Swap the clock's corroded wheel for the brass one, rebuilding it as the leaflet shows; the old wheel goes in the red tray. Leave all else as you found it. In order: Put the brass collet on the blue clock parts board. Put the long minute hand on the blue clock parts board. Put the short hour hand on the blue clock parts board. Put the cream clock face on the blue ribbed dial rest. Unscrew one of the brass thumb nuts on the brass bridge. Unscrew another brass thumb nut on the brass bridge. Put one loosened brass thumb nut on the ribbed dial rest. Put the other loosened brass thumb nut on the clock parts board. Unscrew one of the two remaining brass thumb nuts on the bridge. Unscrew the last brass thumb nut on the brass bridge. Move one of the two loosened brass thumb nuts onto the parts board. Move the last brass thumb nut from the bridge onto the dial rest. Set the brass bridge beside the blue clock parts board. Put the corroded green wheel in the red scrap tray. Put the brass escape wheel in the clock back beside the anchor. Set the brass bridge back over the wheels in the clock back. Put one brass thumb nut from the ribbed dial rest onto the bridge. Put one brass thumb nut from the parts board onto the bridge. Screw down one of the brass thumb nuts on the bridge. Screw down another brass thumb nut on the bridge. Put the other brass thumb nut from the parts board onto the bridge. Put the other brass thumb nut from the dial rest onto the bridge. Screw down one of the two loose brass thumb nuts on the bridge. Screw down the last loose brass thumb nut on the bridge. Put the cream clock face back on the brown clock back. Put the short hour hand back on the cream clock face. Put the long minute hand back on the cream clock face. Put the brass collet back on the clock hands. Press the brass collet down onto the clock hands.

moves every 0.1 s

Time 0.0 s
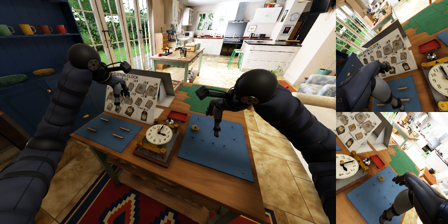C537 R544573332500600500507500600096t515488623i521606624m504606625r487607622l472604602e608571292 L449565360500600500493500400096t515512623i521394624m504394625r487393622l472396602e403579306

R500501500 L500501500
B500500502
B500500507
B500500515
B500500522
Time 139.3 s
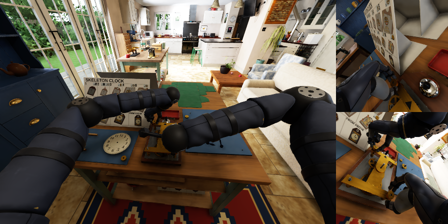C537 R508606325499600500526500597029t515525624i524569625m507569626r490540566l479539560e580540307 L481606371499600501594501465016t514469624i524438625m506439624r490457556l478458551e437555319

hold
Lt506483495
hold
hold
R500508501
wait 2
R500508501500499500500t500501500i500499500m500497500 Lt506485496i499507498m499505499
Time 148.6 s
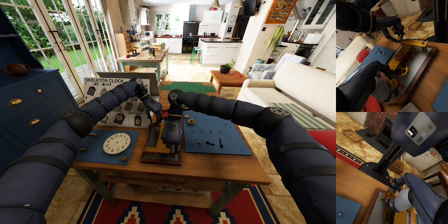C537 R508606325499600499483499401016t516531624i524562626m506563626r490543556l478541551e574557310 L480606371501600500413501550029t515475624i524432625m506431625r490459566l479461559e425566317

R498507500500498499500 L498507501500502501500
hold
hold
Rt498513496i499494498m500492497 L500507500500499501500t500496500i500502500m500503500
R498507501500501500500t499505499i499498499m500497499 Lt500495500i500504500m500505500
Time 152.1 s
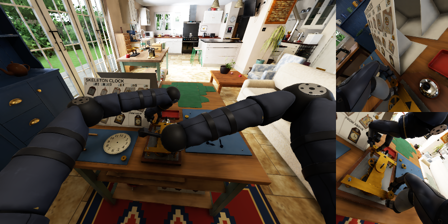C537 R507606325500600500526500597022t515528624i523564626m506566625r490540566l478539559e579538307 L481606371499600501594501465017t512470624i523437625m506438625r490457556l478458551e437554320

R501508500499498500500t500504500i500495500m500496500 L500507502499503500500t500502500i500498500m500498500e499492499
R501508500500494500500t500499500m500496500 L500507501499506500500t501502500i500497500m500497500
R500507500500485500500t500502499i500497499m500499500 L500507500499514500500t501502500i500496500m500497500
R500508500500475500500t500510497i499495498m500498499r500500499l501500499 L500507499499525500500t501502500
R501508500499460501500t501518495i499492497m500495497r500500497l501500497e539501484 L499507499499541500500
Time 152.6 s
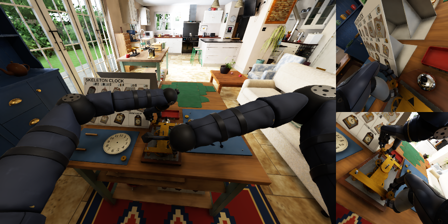C537 R507607325501600499497501600018t516529624i523561625m506563625r490540565l479539559e584539304 L481606371499600500580501439025t513474624i524433625m506434625r491457556l478458551e432551318

R501507500499448501500t501519494i499491497m500494497e548503478 L499507499499553500500t501501500i500499500m500498500r499500503l500501503
R501506500500448501500m500494497r500500497l501500497e543504478 L500507499500552500500t502501500r499501504
R501507500500454501500r500500497e529498482 L500507499500546500500
R501507501500458501500t500517495i498491497m499493498l501501498e519494486 L499508500500543500500i500499500l500500502
R501507501500462501500r500500497l500500498 L499507500500539500500m500499500r500502504l501502503
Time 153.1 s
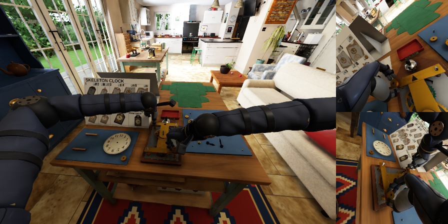C537 R508607325501600499422502563016t516531624i524561625m506563625r490540560l479540554e602538295 L481606371499600501504501400028t514475624i524432625m506432625r490458560l478459554e411549312

R501506501500465501500 L499507500499535500500l501502503
R500506502500467501500m500493497r500501497l500500498e507518500 L500507500499534499500r500502504l501501504e480504490
R500507502500466501500e505532504 L500508501499535499500r500500502e483502491
R500507502500464501500 L500508501500537499500r500500502
R500507502499462501500r500501499l500501499 L499508501500538499500l500500501
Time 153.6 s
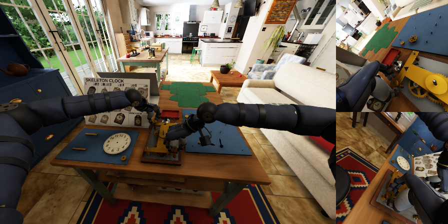C537 R508606325501600500400501504016t516531624i524561625m506563625r490541557l479540552e604548296 L481606371499600501441500419028t514475624i524431625m506431625r490460565l479461559e400551307

R500507502499461501500 L499508501499539500500r500500501
R500507502500461501500 L499507501499539500500
R499507502500461500500r499501499l500501499e474511516 L500507501500539500500e509527506
R499507502500459500500e468507518 L500507501500541500500e518537510
R499507502499453500500e461507519 L499509501499548500500e532533515
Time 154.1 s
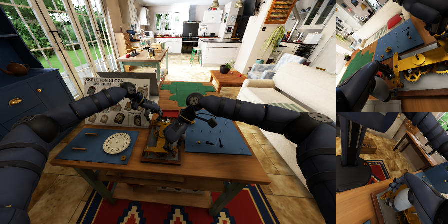C537 R508606325500600500423500436016t516531624i524562625m506563625r490542556l478541551e594557303 L480606371499600500402499479028t514475624i524431625m506431625r490460566l478461559e403563309

R499507501499449500500e456505518 L500509501499553500500
R498507501499450500500e454501516 L501508501500552500500
R498506501500456500500e460501512 L501507500500545500500
R498506500500472500500e473500507 L500506499500528501500
Rt499516495i498490497r500501500e488498503
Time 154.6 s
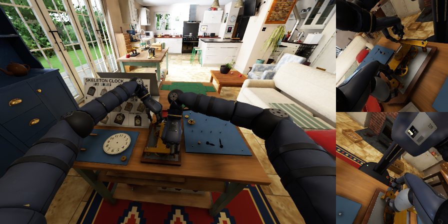C537 R508607325500600500483500401016t516531624i524562625m506563625r490542556l478541551e574559310 L480606371500600500413500550028t514475624i524431625m506431625r490460566l478461559e425566317

hold
hold
Rt499512496i499492498m500494498 Lt501497500i500503500m500503500
R498507500500501500500t500504499i500497499m500498499 L499507501500499500500i500504500m500504500
R498507500500503500500t500499500i500501500m500501500 L499507500500497500500t500497500
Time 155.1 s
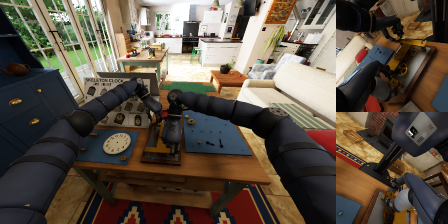C537 R508606325500600500483500401017t516531624i524562626m507564625r490543556l478541551e574558310 L480606371499600500413499550024t515473624i524434625m506434625r490460566l478461559e426565318

R499507500500507500500t500498500i500502500m500502500 L499508500500493500500t500497500i500504500m500504500
R499507500500516500500t500497500i499503500m500503500 L499508500500484500500i500499500m500504500
R499507500500526500500t500496500i499504500m500504500 L499507500500473500500t500497500m500504500
R500507500500538500500m500502500e533500490 L499507500500461500500m500499500
R500507499500547500500e541496485 L499507500501452500500i500502500m500502499
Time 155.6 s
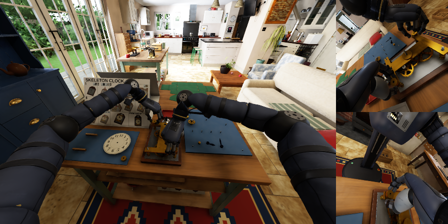C537 R508607325500600500440500420027t516526624i523568626m507568625r490543556l478541551e583559307 L480607371498600500400498504020t515470624i524433625m506436625r490460566l478461559e414568313

R501507499500548500500i500502500r500498502l500499502e542493482 L500507499501450499500t501492498i499506499m500506498r500499498l501500498
R501507499500546500500t499499500r500497504l500499503e537493482 L501507498501453499500t502486496i499510498m500508497r500500497
R501506500500544500500m500501500r500498506l501498506e532488482 L501506499501456499500t502484495m500508497r500500497l501499497
R501506499500542501500l501500504e526481483 L501506499501457499500t503483495i499509498m500508497r500500497
R501507499500541500500l500500502e520472484 L501506499501457499500r500500497l501500498e496495498
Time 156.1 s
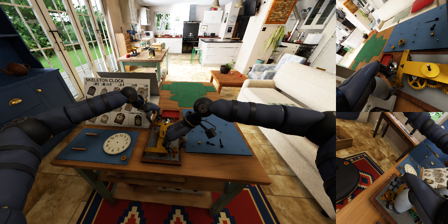C537 R508606325501600499401501489029t515525624i523569626m507569625r490540562l479540556e601553298 L480606371499600500430499428015t513468624i524436625m507439625r490460562l479460556e399563307

R500506499501540500500r500500502l500500502e511466487 L502506500501458500500t504483494r500500497l500500498
R500507499501537500500r500500502e504468490 L502506500501461500500t505483494m499508497r500500497l500500498
R500507499500534501500r500500502e499472493 L502506500500465500500
R501507500500533501500r500500502l500500502e497481496 L502506501500467500500r500499497l500499498
R500508499500534500500e498502502 L502506501501465500500
